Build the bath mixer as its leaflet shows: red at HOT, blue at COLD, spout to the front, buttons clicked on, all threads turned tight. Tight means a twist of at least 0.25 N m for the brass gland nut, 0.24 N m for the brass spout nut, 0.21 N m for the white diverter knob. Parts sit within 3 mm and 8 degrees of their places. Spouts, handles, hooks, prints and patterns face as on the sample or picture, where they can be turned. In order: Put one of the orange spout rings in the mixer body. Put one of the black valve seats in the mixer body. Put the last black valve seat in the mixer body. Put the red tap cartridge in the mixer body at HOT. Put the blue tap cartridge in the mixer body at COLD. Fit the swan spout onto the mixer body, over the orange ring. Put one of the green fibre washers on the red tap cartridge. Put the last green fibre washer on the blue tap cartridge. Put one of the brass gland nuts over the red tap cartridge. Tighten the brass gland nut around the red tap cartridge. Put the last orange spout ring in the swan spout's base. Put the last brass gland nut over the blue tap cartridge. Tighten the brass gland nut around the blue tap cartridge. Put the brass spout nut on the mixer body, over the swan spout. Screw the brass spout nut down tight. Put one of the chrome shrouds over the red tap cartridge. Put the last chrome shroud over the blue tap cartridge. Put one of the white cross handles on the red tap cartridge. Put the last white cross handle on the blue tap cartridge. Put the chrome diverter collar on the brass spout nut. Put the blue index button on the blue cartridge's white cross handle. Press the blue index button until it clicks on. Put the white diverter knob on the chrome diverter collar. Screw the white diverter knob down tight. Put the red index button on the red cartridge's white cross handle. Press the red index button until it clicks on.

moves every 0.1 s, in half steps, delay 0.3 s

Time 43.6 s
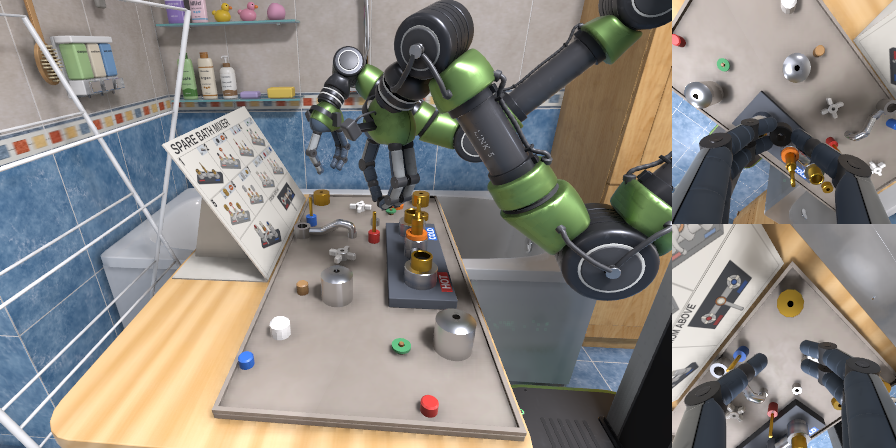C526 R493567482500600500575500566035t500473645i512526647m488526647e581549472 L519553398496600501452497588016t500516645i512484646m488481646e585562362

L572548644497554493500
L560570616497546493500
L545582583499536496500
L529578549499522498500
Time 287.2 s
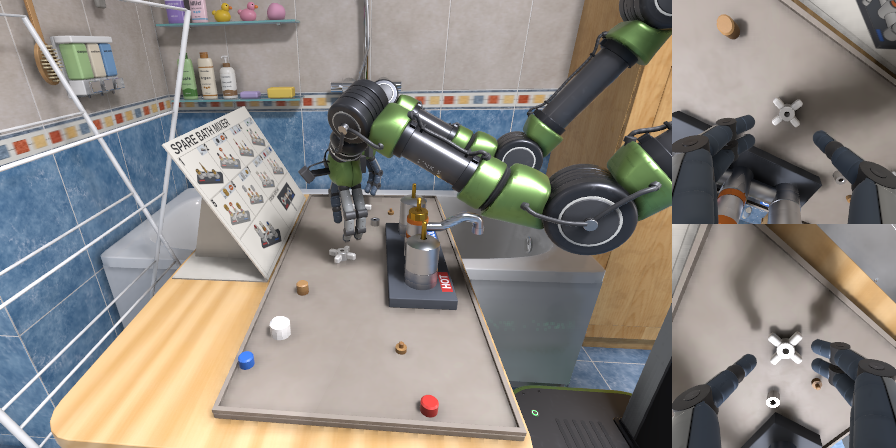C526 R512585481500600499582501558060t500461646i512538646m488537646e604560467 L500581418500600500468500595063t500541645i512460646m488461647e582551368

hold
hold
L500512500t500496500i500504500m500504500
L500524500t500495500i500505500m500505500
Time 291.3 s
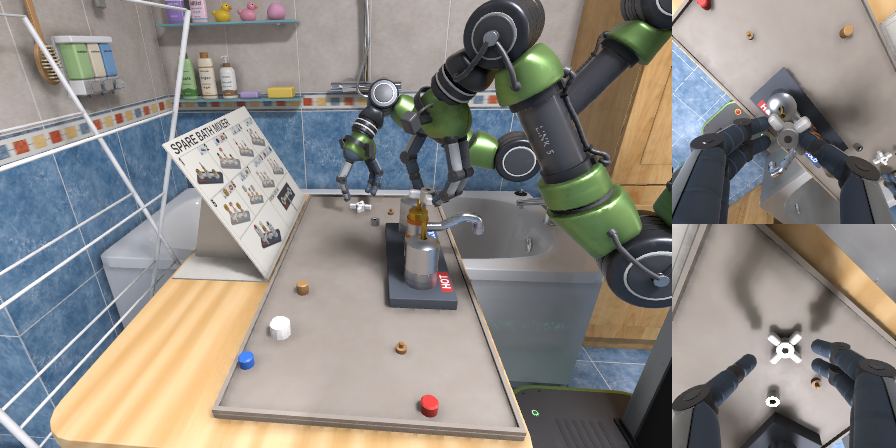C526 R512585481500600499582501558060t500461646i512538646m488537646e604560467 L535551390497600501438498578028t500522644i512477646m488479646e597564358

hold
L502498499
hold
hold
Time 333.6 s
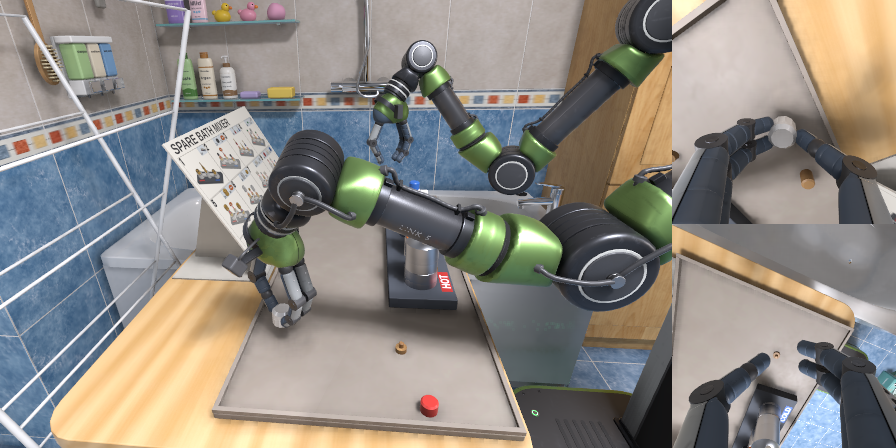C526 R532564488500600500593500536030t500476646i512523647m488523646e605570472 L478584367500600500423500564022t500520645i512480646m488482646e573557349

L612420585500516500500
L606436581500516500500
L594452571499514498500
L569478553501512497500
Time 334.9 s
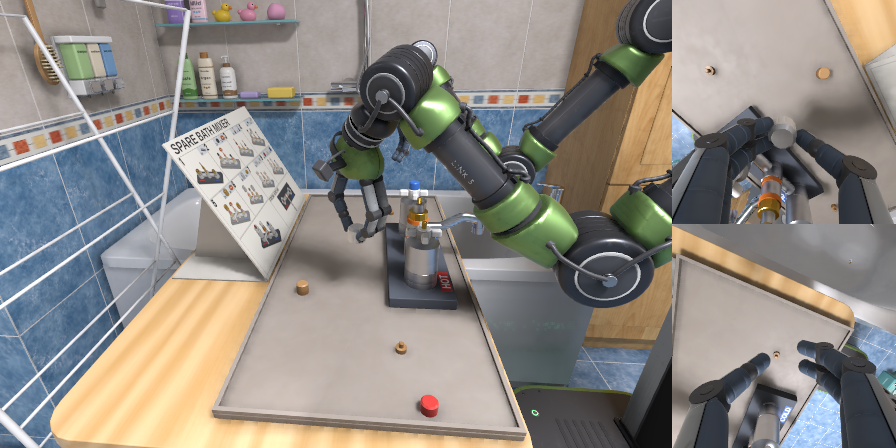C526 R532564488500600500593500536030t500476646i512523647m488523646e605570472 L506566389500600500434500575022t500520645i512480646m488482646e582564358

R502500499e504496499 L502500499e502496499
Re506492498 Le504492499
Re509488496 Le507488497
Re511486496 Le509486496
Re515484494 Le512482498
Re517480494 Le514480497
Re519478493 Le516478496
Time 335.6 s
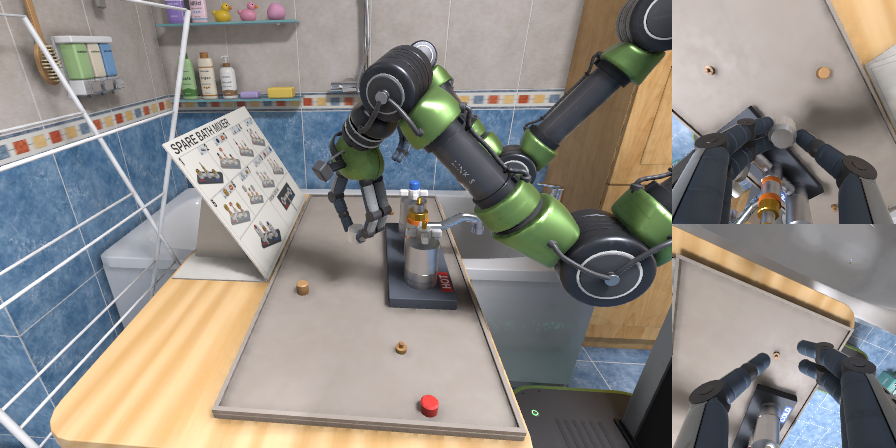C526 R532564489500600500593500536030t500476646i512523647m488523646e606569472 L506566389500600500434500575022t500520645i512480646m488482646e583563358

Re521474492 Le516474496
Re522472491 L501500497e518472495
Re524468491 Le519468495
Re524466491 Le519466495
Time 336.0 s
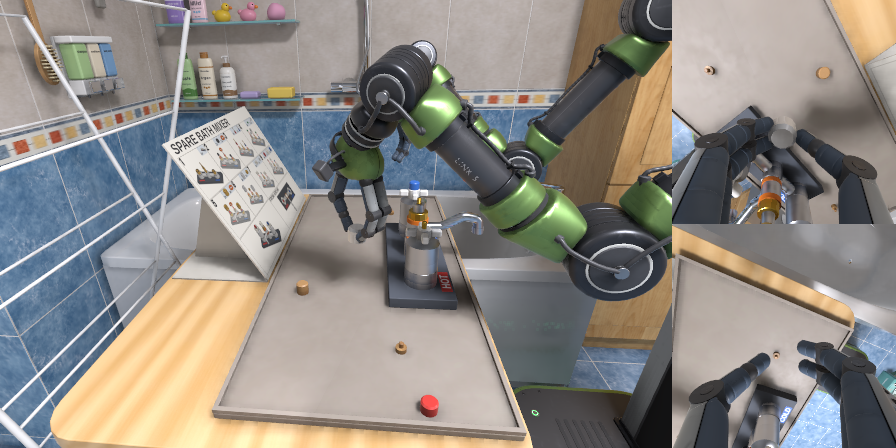C526 R532564489500600500593500536030t500476646i512523647m488523646e609566470 L506566389500600500434500575022t500520645i512480646m488482646e586560357

Re526462490 Le521464494
Re526460490 Le521460494
Re528458489 Le521458494
Re528456489 Le521456494
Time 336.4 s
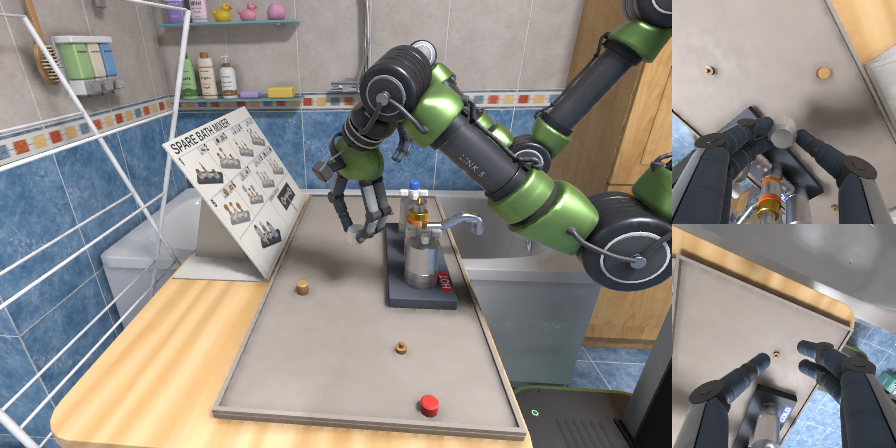C526 R532564488500600500593500536030t500476646i512523647m488523646e612561469 L505566389500600500434500575022t500520645i512480646m488482646e589555357

Re526454490 Le521454494
Re526452490 Le521454494
Re524452491 Le519452495
Re524452491 Le518452495
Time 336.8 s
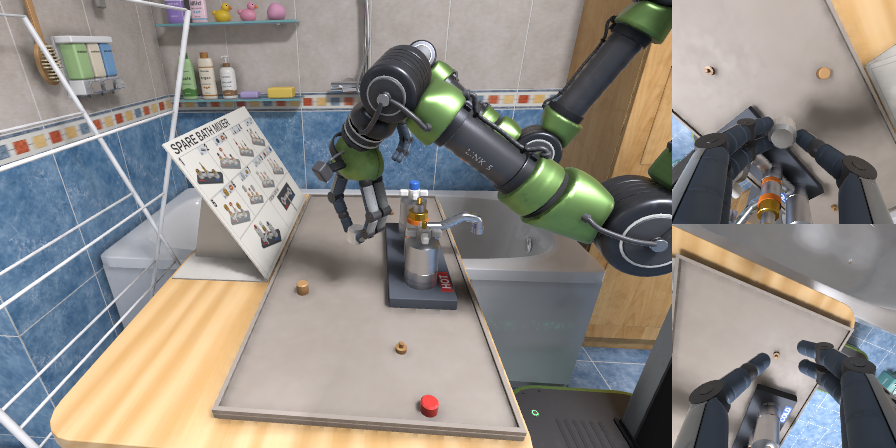C526 R532564488500600500593500536030t500476646i512523647m488523646e617554467 L505566389500600500434500575022t500520645i512480646m488482646e592548356

Re522452491 Le518452495
Re521450492 Le516452496
Re521450492 Le516450496
Re519448493 Lt500486495i500513495e514450497
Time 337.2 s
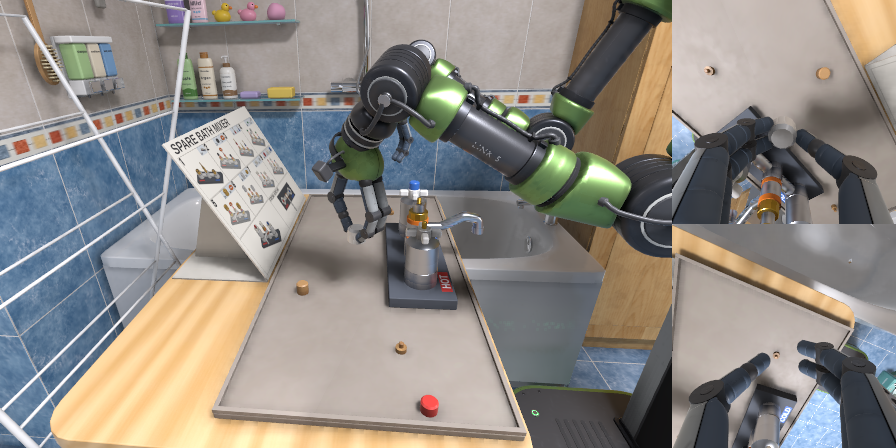C526 R532564488500600500593500536030t500476646i512523647m488523646e620547466 L506566389501600500434500575022t500520645i512480646m488482646e595541355

Re517448494 Le514448497
Re517448494 Le512448498
Re515448494 Le512448498
Re515448494 Le510448498
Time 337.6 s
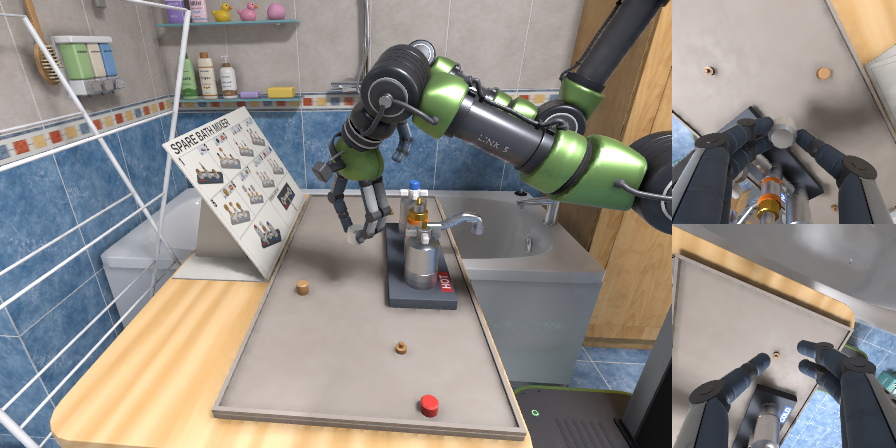C526 R532564489500600500593500536030t500476646i512523647m488523646e623539464 L506566389501600500434500575022t500520645i512481646m488482646e597534354

Re513446495 Le508446499
Re511444496 Le508444499
Re511444496 Le506442498
Re509444496 Le506442498
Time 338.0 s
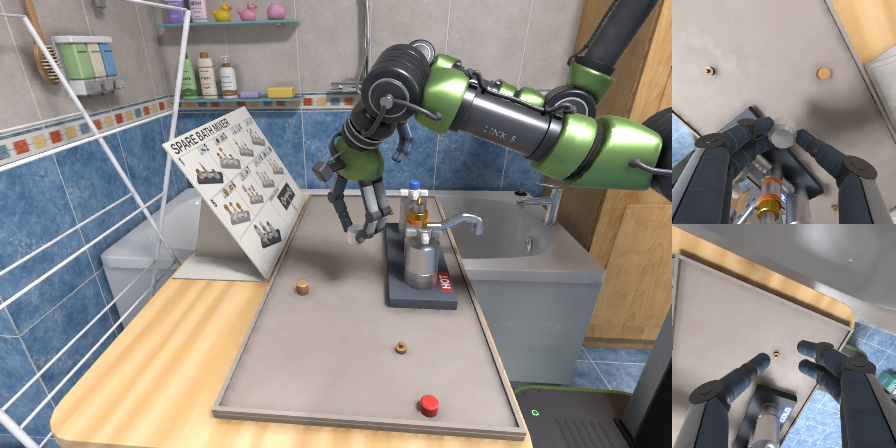C526 R532564489500600500593500536030t500476646i512523647m488523646e626532463 L506566389501600500434500575022t500520645i512481646m488482646e599526354

Re507444497 Le504442499
Re506444498 Le502442499
Re506444498 Le502442499
Re504446499 L504498499e500444500
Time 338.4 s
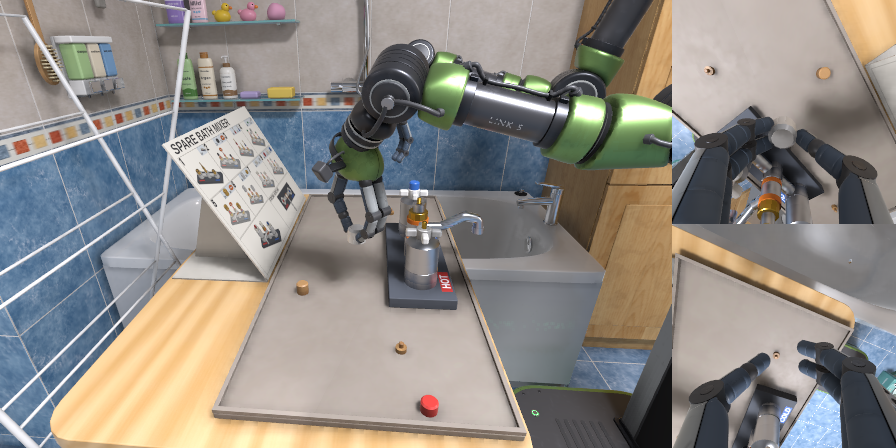C526 R532564489500600500593500536030t500476646i512523647m488523646e628523463 L505566389500600501434500575022t500520645i512481646m488482646e600518353

Re502452499 Le498450501
Re502458499 Le498456501
Re500464500 L502496499e496462501
Re500468500 Le496466501
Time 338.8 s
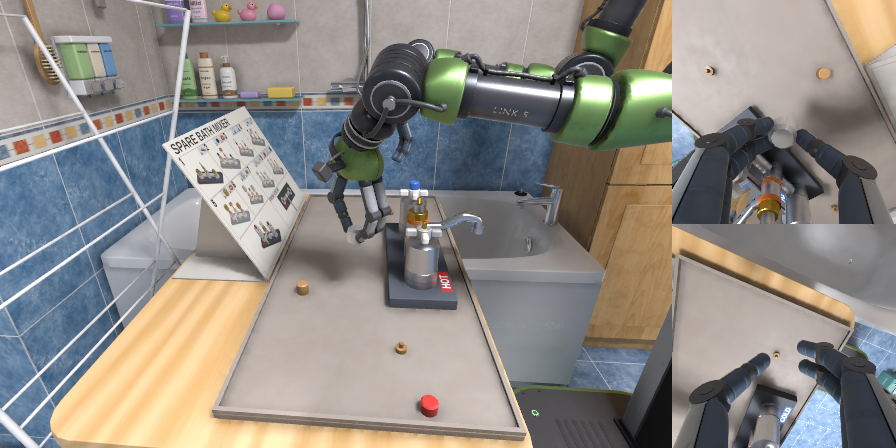C526 R532564489500600500593500536030t500476646i512523647m488523646e629515462 L505566389500600500434500575022t500520645i512481646m488482646e601510353

R504496499e498472501 Le496470501
Re498476501
hold
hold
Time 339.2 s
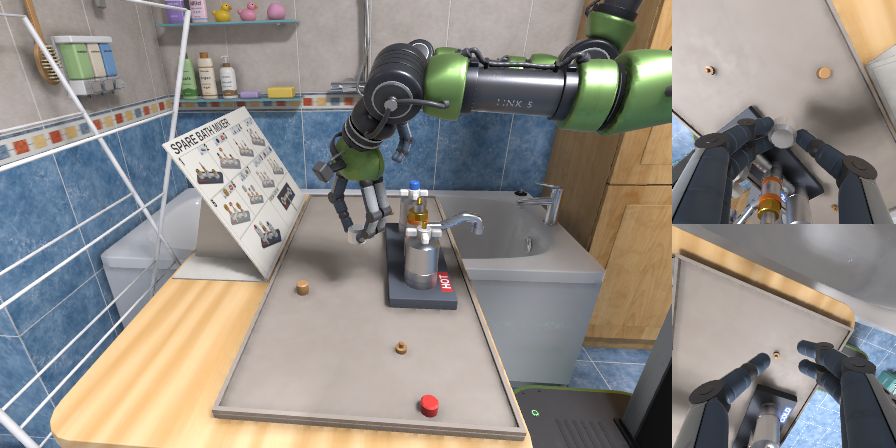C526 R532564488500600500593500536030t500476646i512523647m488523646e629510462 L506566389500600501434500575022t500520645i512481646m488482646e601504353

Re496490501 Le496490501
hold
hold
hold
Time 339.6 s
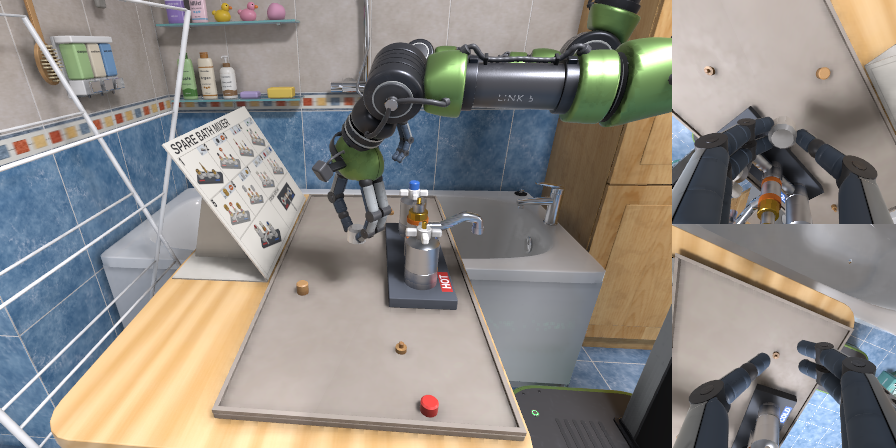C526 R532564488500600500593500536030t500476646i512523647m488523646e629508462 L506566389500600501434500575022t500520645i512481646m488482646e601502353

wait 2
R497496499 L500498500 B499500500
R494496500 L496498500 B497500500
R489498500 L489496500 B494500500
R485498499 L483496500 B492500500
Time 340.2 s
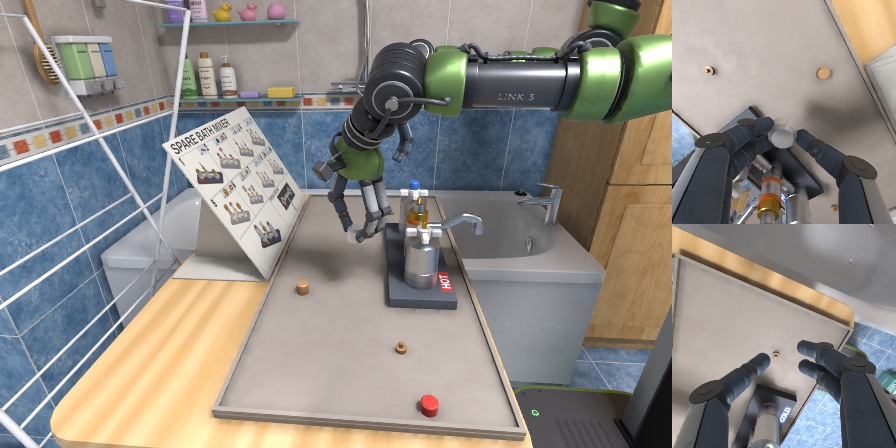C526 R532564488500600500593500536030t500476646i512523647m488523646e629507462 L506566389500600501434500575022t500520645i512481646m488482646e601502353

R479496502 L479496502 B490500500
R473496502 L473496502 B488500500
R465498503 L467498502 B486500500
R463498504 L463496504 B484500500
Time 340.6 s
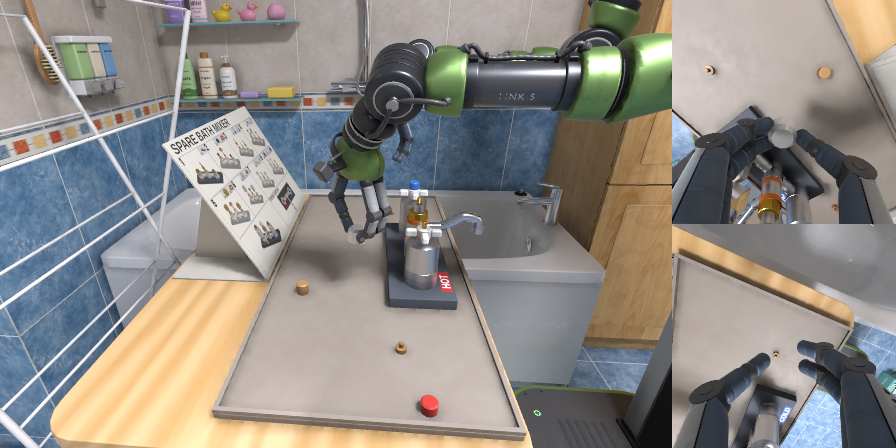C526 R532564488500600500593500536030t500476646i512523647m488523646e630507462 L506566389500600500434500575022t500520645i512481646m488482646e601500354

R460498502 L461498504 B484500500
R458496503 L458496503 B484500500
R458496503 L458498503 B484500500
R459498505 L458498503 B484500500
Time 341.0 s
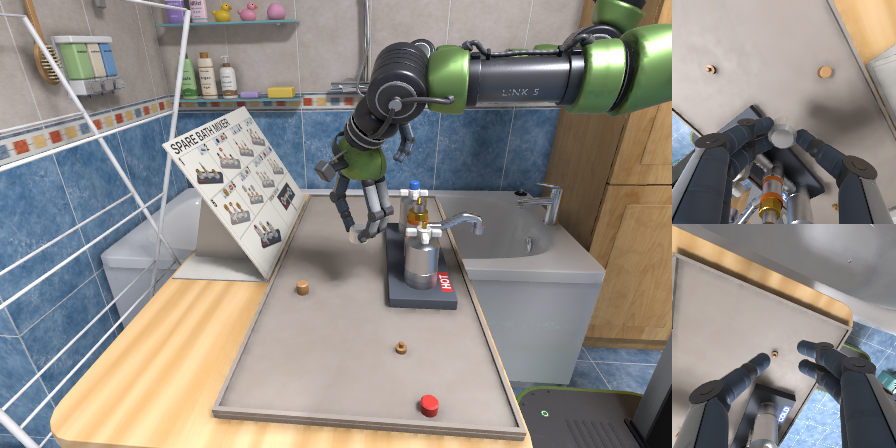C526 R533564488500600500593500536030t500476646i512523647m488523646e631505463 L507566389501600501434500575022t500520645i512481646m488482646e601497354

R461498504 L461498504 B485500500
R465498503 L465496503 B487500500
R469498503 L471496503 B488500500
R475498501 L475498501 B490500500
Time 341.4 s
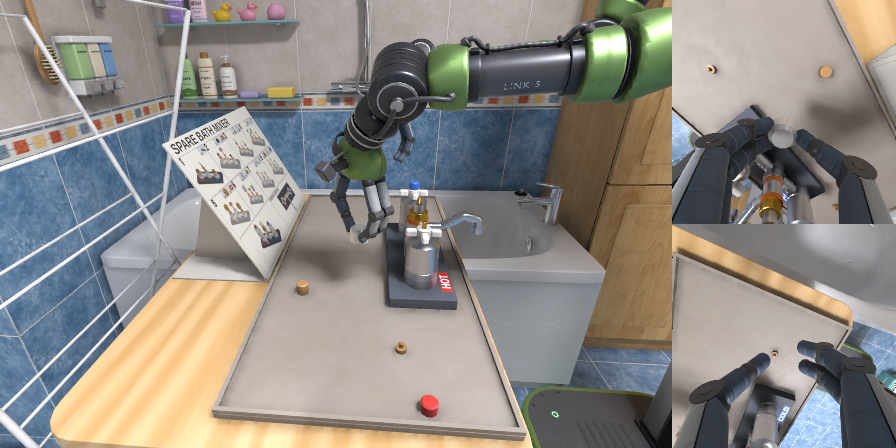C526 R533564488500600500593500536030t500476646i512523647m488523646e631502465 L506566389501600500434500575022t500520645i512481646m488482646e600492355

R479498502 L481498501 B493500500
L487498501 B496500500
R491498499 L492498501
L496498500
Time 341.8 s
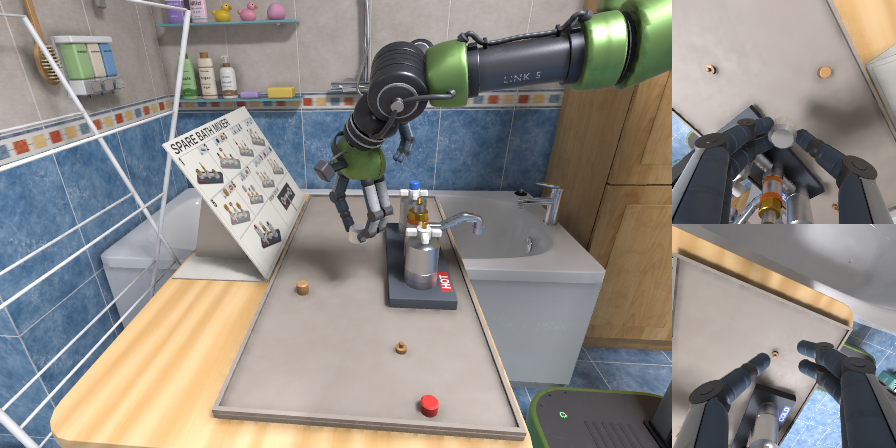C526 R533564488500600500593500536030t500476646i512523647m488523646e630500465 L506566389501600500434500575022t500520645i512481646m488482646e599487356

hold
R502496499
hold
hold
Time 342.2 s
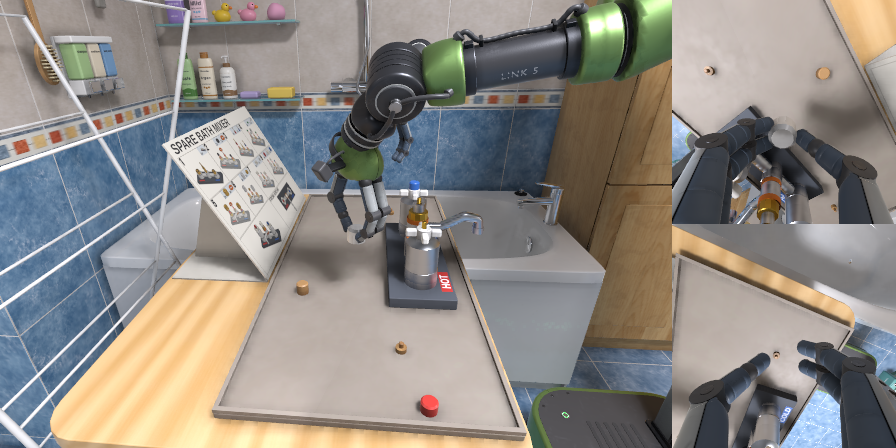C526 R532564488500600500593500536030t500476646i512523647m488523646e630499466 L505566389500600501434500575022t500520645i512481646m488482646e598485356

hold
hold
hold
L510478503
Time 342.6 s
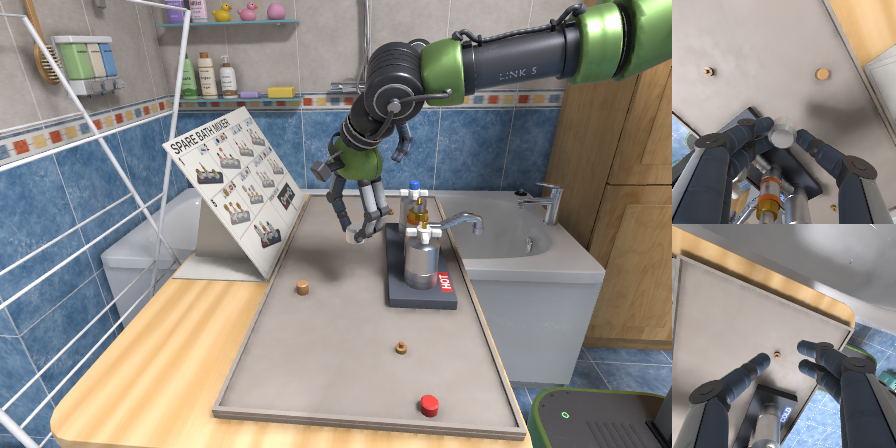C526 R532564488500600500593500536030t500476646i512523647m488523646e630499466 L505566389500600501434500575022t500520645i512481646m488482646e598485356

L520458512
L543438528
L565430546
L586432561
L601438573t500487496m500514495
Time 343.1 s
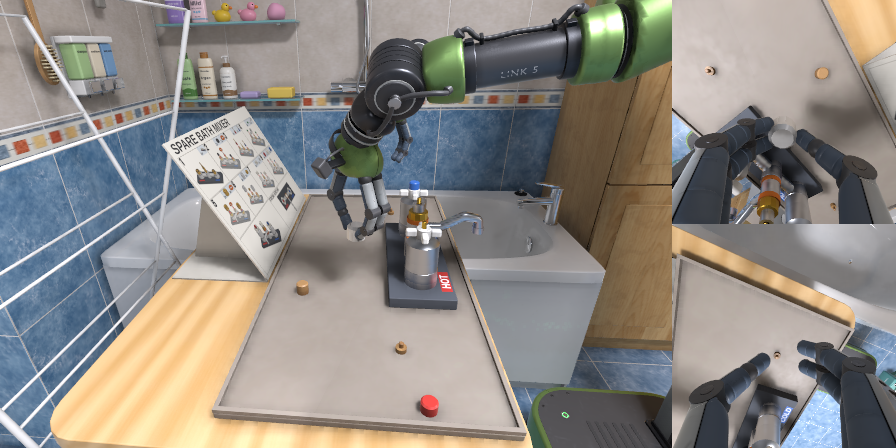C526 R531564489500600500593500536030t500476646i512523647m488523646e630499466 L506563390500600501434500575022t500520645i512481646m488482646e601489356

L608446581
L611456584
L603468578
L590482566
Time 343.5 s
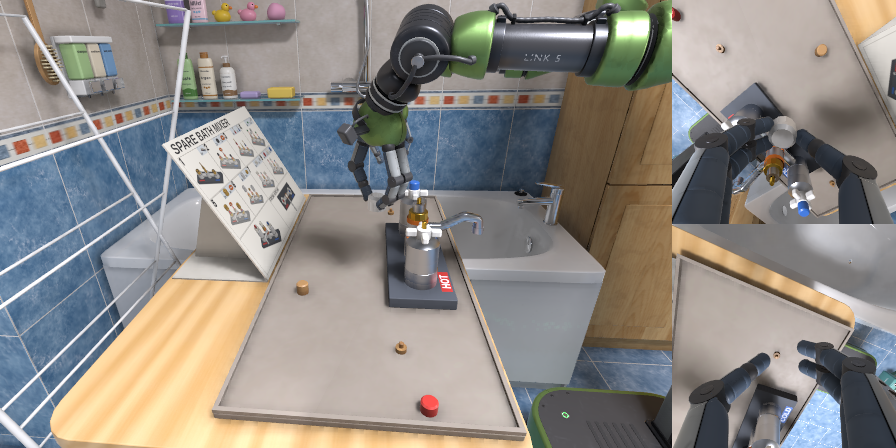C526 R532564489500600500593500536030t500476646i512523647m488523646e630499466 L518553399500600500434500575022t500520645i512481646m488482646e614497358

L565500546
L542512527500502500500
L520514512
hold
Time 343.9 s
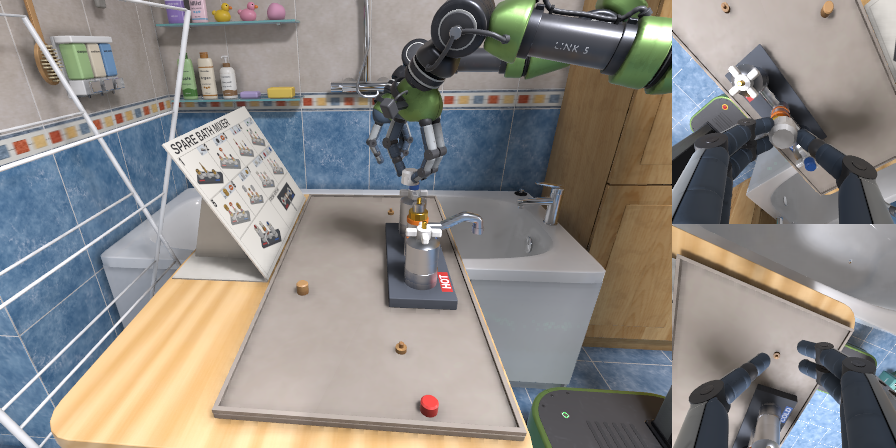C526 R532564489500600500593500536030t500476646i512523647m488523646e630499466 L533548411500600500434500575022t500521645i512481646m488482646e623501359

hold
L504500499
hold
hold
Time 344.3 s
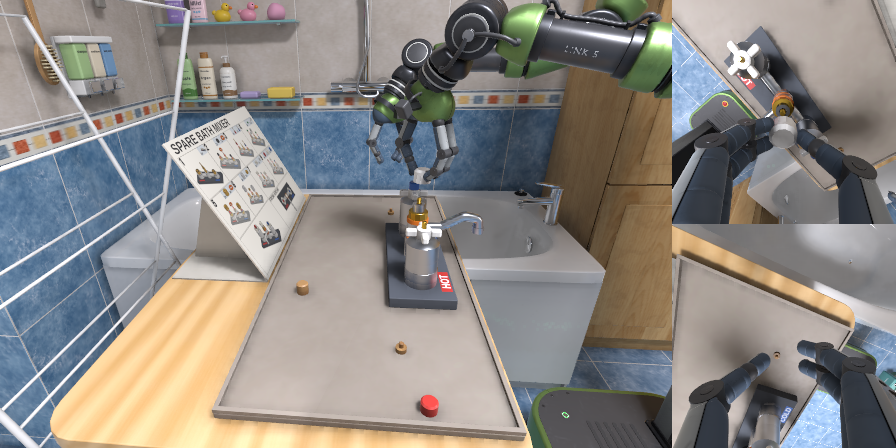C526 R532564489500600500593500536030t500476646i512523647m488523646e629499466 L537550414500600500434500575022t500521645i512481646m488482646e625502360

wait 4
L500498496
hold
hold
hold
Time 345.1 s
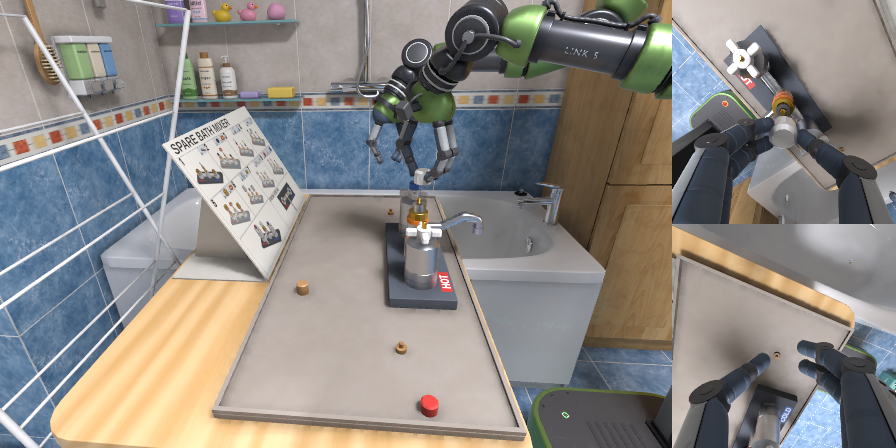C526 R532564489500600500593500536030t500476646i512523647m488523646e630499466 L537551414500600500434500576022t500521645i512481646m488482646e625502359

hold
L498506494501500497500
L495512491502500495500
L493520488502500493500
L496524489
L497526493
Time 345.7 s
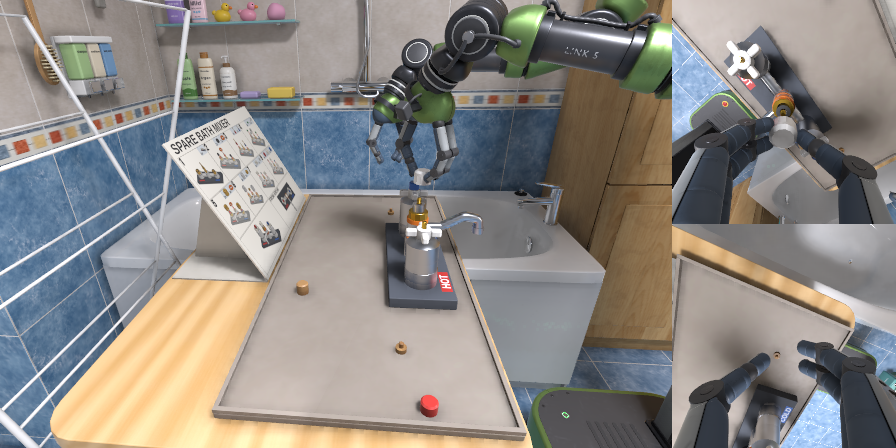C526 R532564489500600500593500536030t500476646i512523647m488523646e630499466 L536551413500600500434500576022t500521645i512481646m488482646e624502359

L500524496
L501524497
L501524497
L501524497
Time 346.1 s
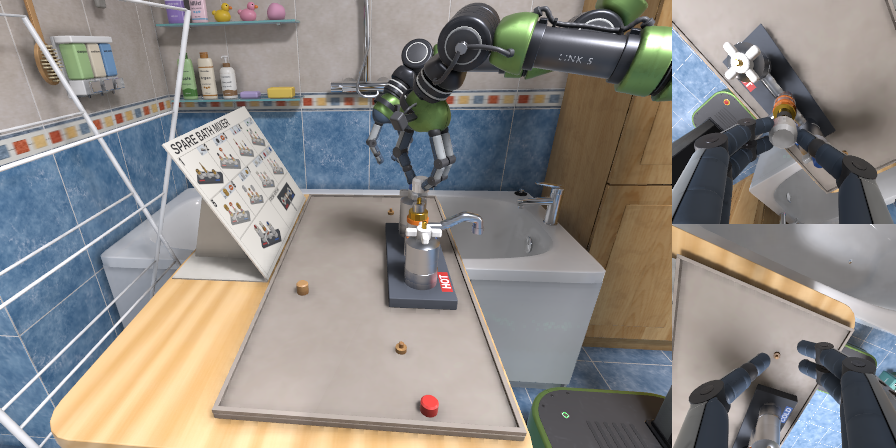C526 R531564489500600500593500536030t500476646i512523647m488523646e630499466 L536555412503600501435502576022t500521645i512481646m488482646e623501359

L501520497t500485495i500511496
hold
hold
hold
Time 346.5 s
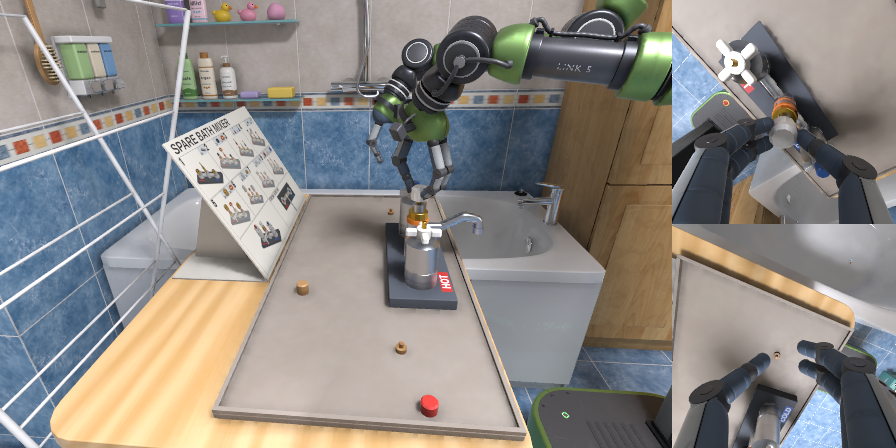C526 R532564489500600500593500536030t500476646i512523647m488523646e630499466 L535559412503600501435502576022t500521645i512481646m488482646e623501359

hold
L501502497500508500500t500482494i500513496m500516494
L503500497500522500500t500477490i500518493m500520491
L503500497499546498500t500476489i500519493m500521491
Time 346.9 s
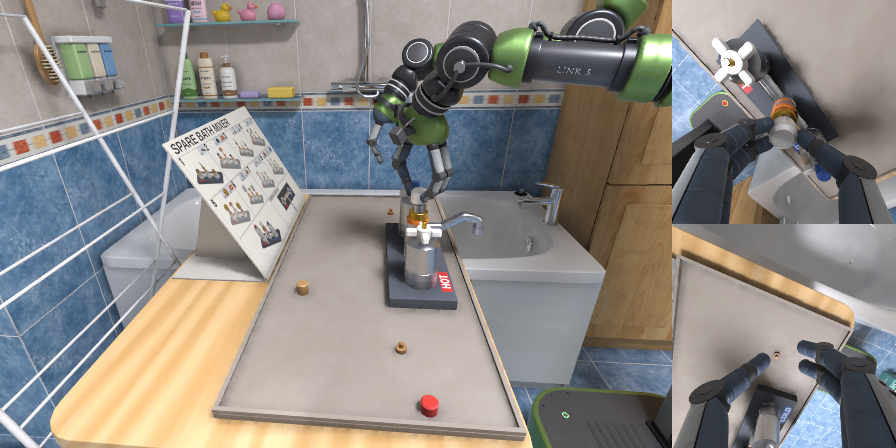C526 R532564489500600500593500536030t500476646i512523647m488523646e630499466 L535559412503600501435501576022t500521645i512481646m488482646e623501359

L503500497499572498500
L502500495499606498500
L502500495500632500500
L502500495502652499500
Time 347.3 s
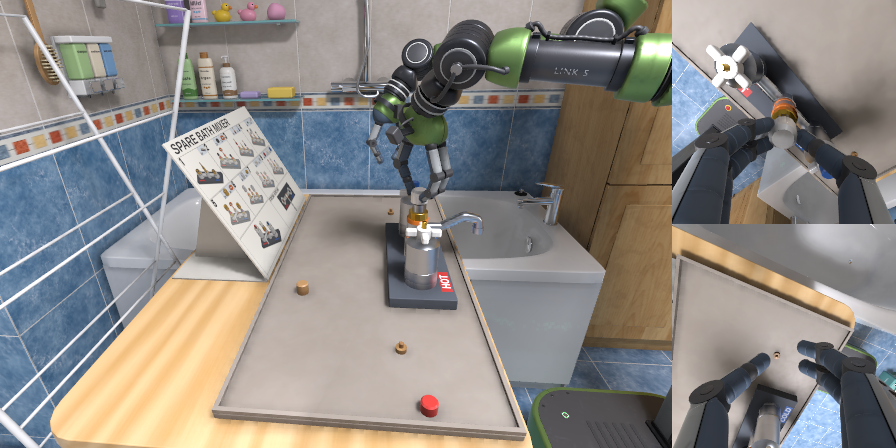C526 R532564489500600500593500536030t500476646i512523647m488523646e629499466 L535559412504600500449502586021t500520645i512481646m488483646e621500359

L502500495502660499500
L502500493504664499500
L500500494504662499500
L500500494503652497500
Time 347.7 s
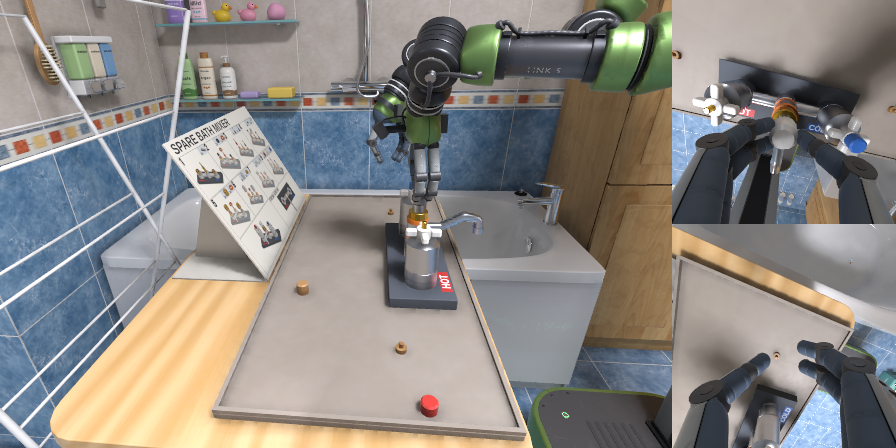C526 R532564489500600500593500536030t500476646i512523647m488523646e630499466 L536559412503600496517503598021t500521645i512482646m488483646e610493362

L500500496501640497500
L500500496501618497500
L502500495499582498500i500516494m500518493
hold
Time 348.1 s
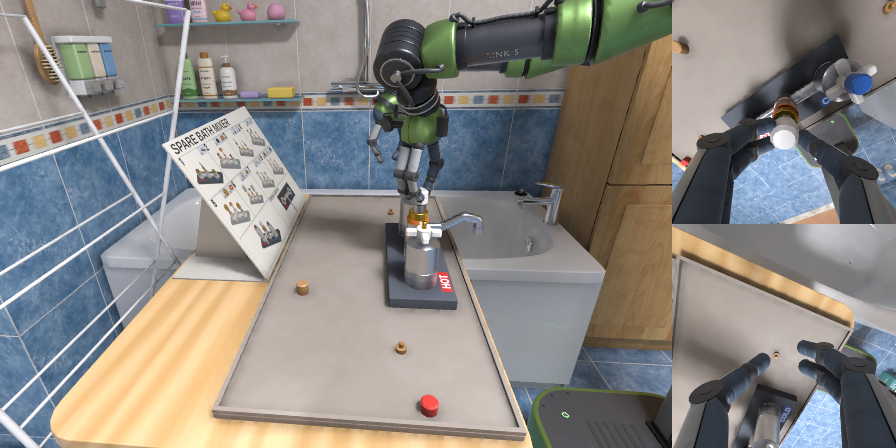C526 R532564489500600500593500536030t500476646i512523647m488523646e629499466 L535559412500600496583502556021t500522645i512483645m488484645e596480369

hold
hold
hold
hold
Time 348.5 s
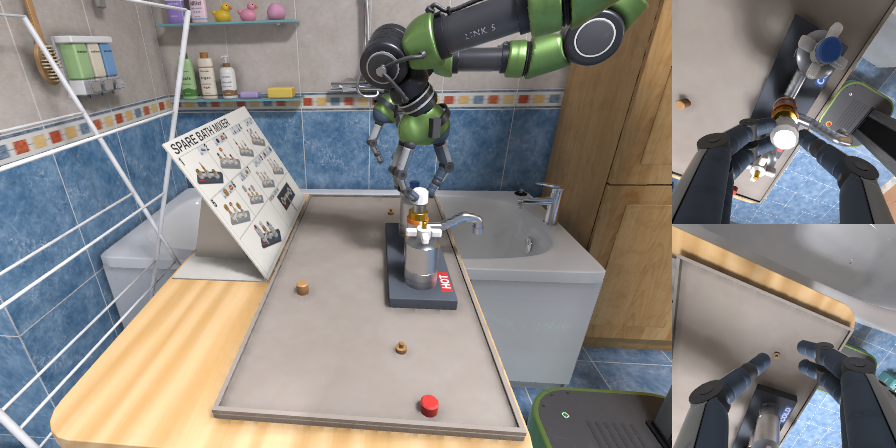C526 R532564489500600500593500536030t500476646i512523647m488523646e629499466 L535559412500600496597501524021t500522645i512483645m488484645e590469375

L503498497
hold
hold
hold
L502500495500494500500t500481493i500511496m500513495
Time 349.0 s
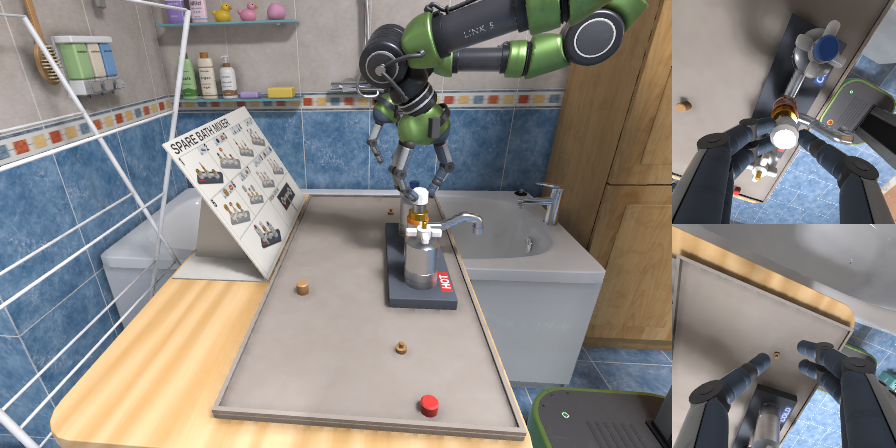C526 R532564489500600500593500536030t500476646i512523647m488523646e629499466 L535559412500600496597501523021t500522645i512483646m488484646e590469375

L502500495500486500500t500494499i500503499m500504499
L502500495500464500500t500501500i500499500m500499500
L503500497501440502500t500502500i500498500m500498500
L503502497501408504500t500503500i500496500m500497500
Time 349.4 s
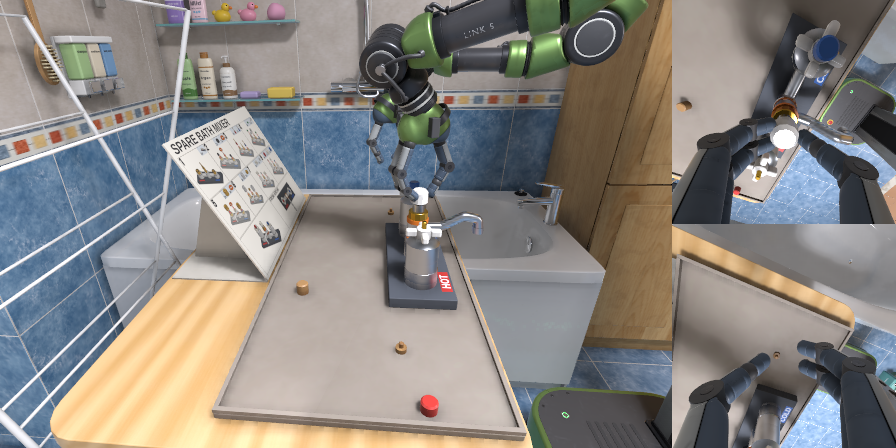C526 R532564489500600500593500536030t500476646i512523647m488523646e630499466 L535559412500600496597501525021t500522645i512483646m488484646e590469375

L504502499500382506500i500496500m500496500
L506500500498364507500m500497500
L507498502498356507500t500501499
L507496502498352505500
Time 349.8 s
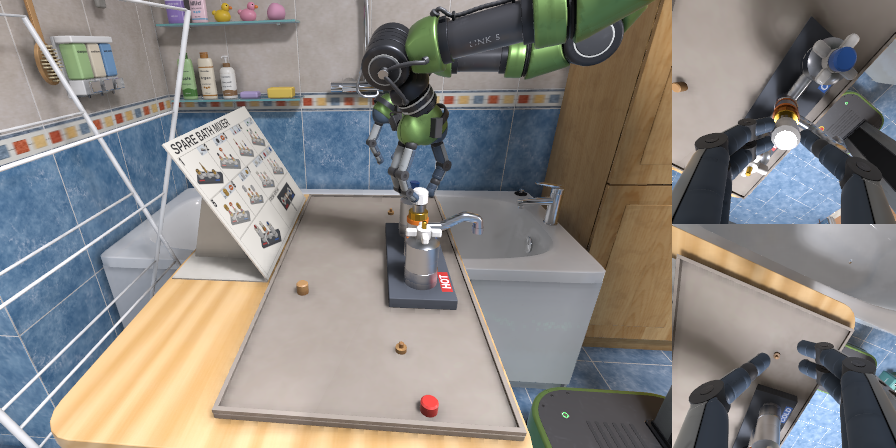C526 R531564489500600500593500536030t500476646i512523647m488523646e630499466 L535560412500600495584502554028t500526645i512480646m488482646e597481369

L505498502498350505500t500500499i500498500m500498500
L503498501495350504500t500499500i500497500m500496500
L501500502495352504500t500499501i500497501m500496501
L498498501497352503500
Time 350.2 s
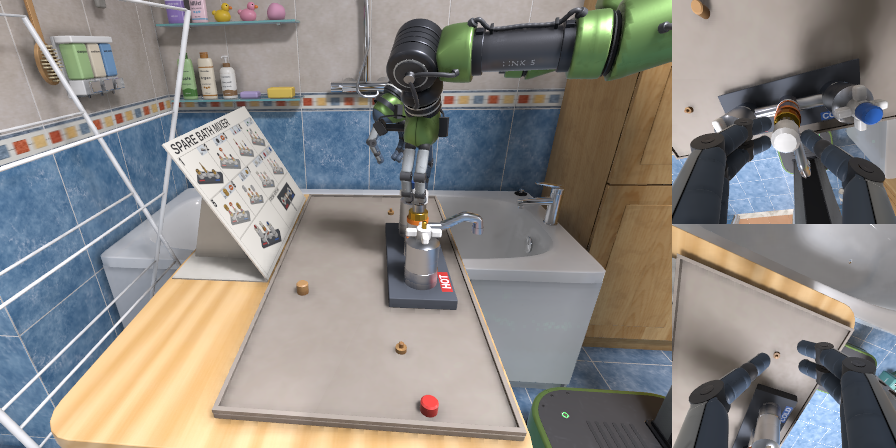C526 R532564489500600500593500536030t500476646i512523647m488523646e630499466 L535560412500600493526507596032t500527645i512478646m488479646e611494363

L498498501499358503500
L499498503501394504500
hold
L503498501503472501500
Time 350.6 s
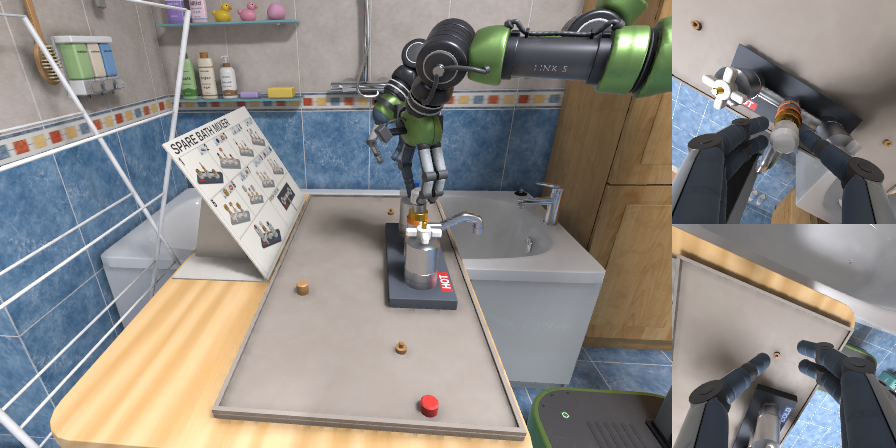C526 R532564489500600500593500536030t500476646i512523647m488523646e630499466 L535560412505599491451510586034t500526645i512475647m488475647e619499362

hold
hold
hold
hold
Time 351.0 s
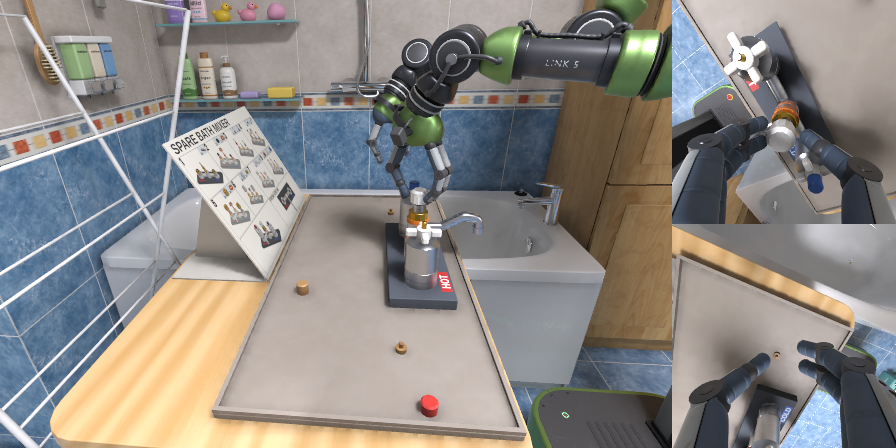C526 R532564489500600500593500536030t500476646i512523647m488523646e630499466 L535560412507600494423509563034t500526645i512475647m488475647e621499362

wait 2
L501500497500510500500t500495500i500505500m500505500
L502500499500524500500
L502498499500548500500t500495500i500505500m500505500
L504498499500572500500t500495500i500505500m500505500
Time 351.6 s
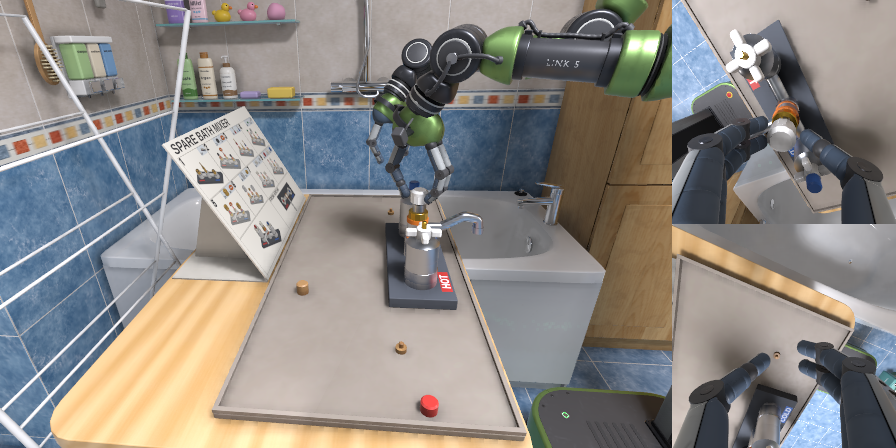C526 R532564489500600500593500536030t500476646i512523647m488523646e630499466 L535560412507600495423509563032t500525645i512476647m488476647e621499362

L504498499500606500500t500499500i500501500m500501500
L504498499500632500500t500491497i500507498m500507498
L504498500502652499500t500482492i500513495m500514495
L504498499503662501500t500474487i500519492m500519492
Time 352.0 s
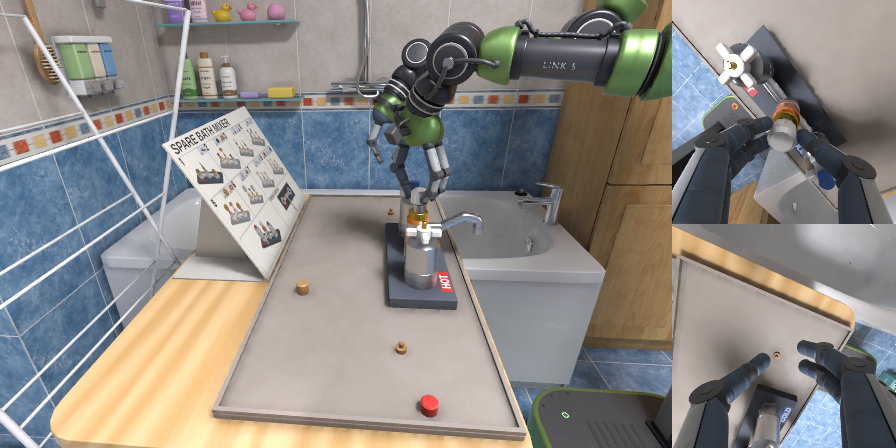C526 R532564489500600500593500536030t500476646i512523647m488523646e630499466 L535560412505600492446510584024t500521646i512480647m488480647e619498362

L506498498504666500500i500517493
L505496496504666499500t500475488i500517493m500520492
L504496494502666499500
L504496494501666497500t500476489
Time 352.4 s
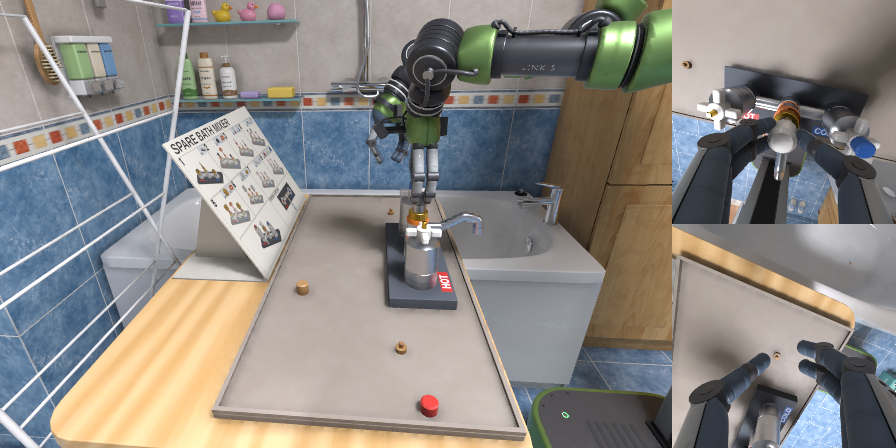C526 R532564489500600500593500536030t500476646i512523647m488523646e630499466 L535561412498599490523510597019t500519644i512483646m488482646e611494364

L503496492501666497500
L502496493499668498500
L502496493499668498500
L501496491499668498500
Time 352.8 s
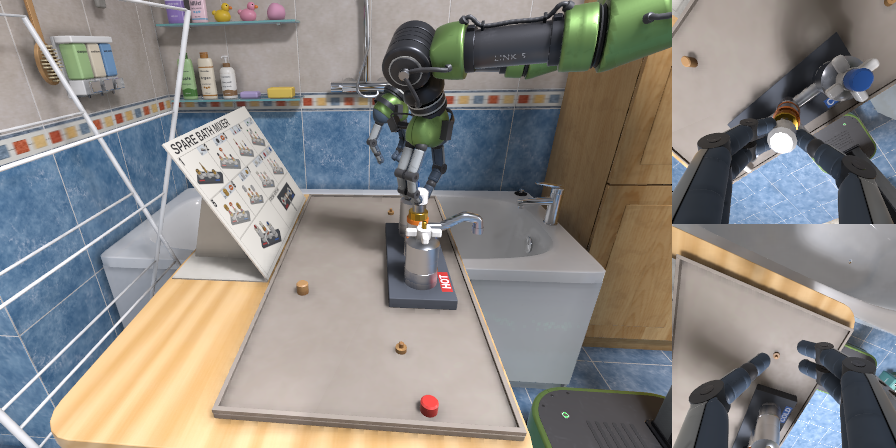C526 R532564489500600500593500536030t500476646i512523647m488523646e630499466 L536561412491600496588510546019t500519644i512484646m488482646e601484369

L499496492497666499500
L499496492497666499500
L497496493498666501500
L497496493498668501500
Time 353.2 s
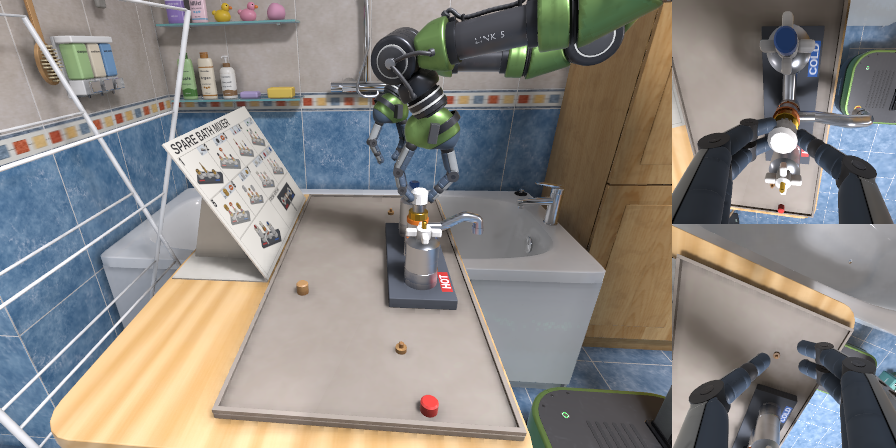C526 R532564489500600500593500536030t500476646i512523647m488523646e630499466 L536561412492600505592509462019t500519644i512484645m488482646e596476376

L495496493497668503500
L496496495497668503500
L494496496497668503500
L495496498498668505500
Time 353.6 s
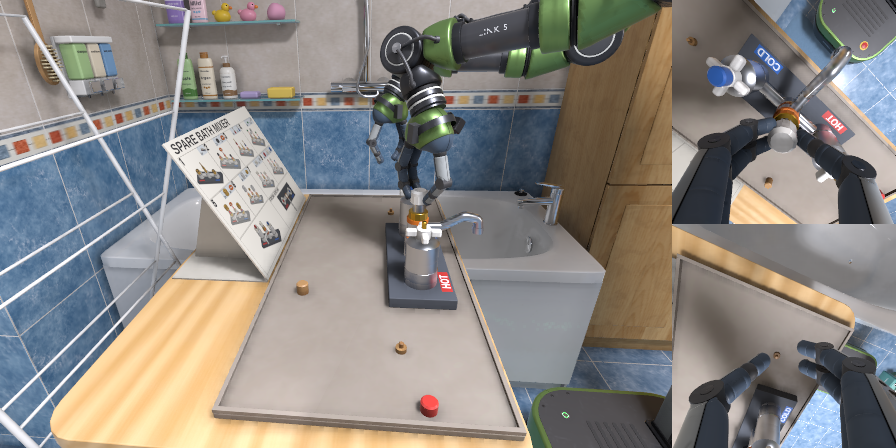C526 R532564489500600500593500536030t500476646i512523647m488523646e629499466 L536561412499599510531510406019t500519644i512484646m488482646e602480378

L495496498500668504500
L496496500500668504500
L496496501500668504500
L498496501500666504500
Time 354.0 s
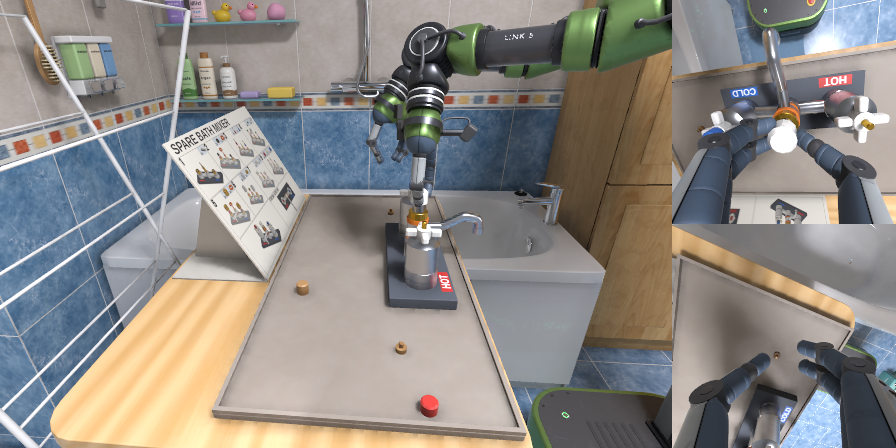C526 R532564489500600500593500536030t500476646i512523647m488523646e629499466 L535561412507599508448511415019t500519644i512484646m488482646e612490373

L498496501501664504500
L499496503502656506500
L498494501502618506500
L498494501502572506500
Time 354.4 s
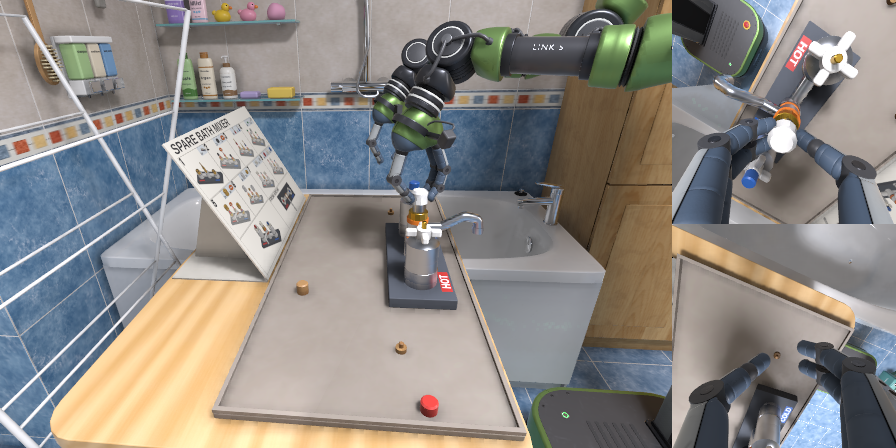C526 R531564489500600500593500536030t500476646i512523647m488523646e630499466 L535561412511599501402511485019t500519644i512484646m488482646e619497367

Lt500477490i500516494m500518493
Lt500483494i500511496m500514495
hold
Lt500481492i500514495m500517494
